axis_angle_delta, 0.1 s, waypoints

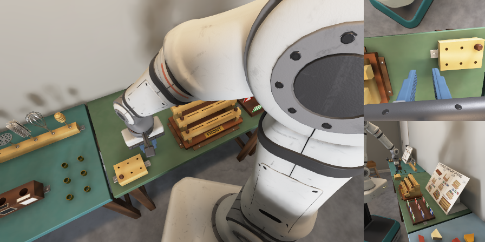R 224 316 130, 0 0 -100, -61 79 -1, 26. Camera -7 163 673, 54 10 -83, 18 -98 0

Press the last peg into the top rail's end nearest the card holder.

position: -5.9 5.5 -1.3; rotation: 0.44 0.74 0.50 0.3
